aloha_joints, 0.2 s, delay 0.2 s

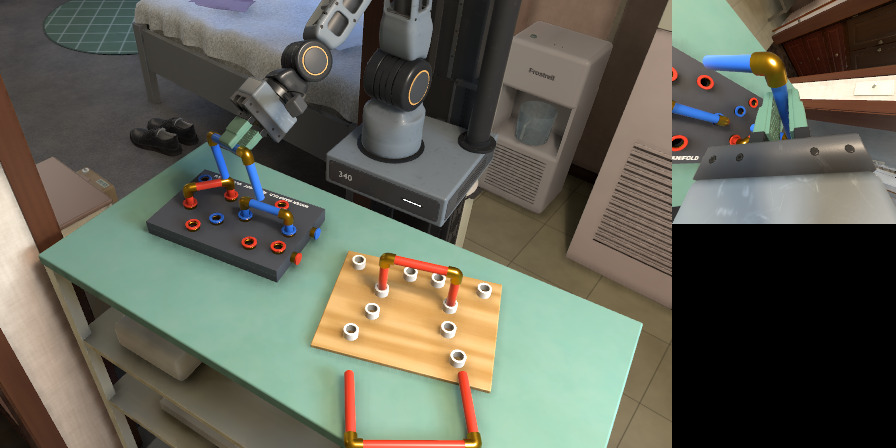R joints 8 -7 133 32 -8 77, 508 -73 1084, 85 -19 -49, 40 -37 84, 14. Torso joints 468. Base. Camera 1107 490 1623, -64 -39 -66, -54 84 3
[0.132, -0.120, 2.326, 0.561, -0.139, 1.336, 0.15, 0.468, 0.000, 0.000, 0.000]

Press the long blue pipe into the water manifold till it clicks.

[0.181, -0.018, 2.402, 0.724, -0.456, 1.160, 0.00, 0.468, 0.000, 0.000, 0.000]
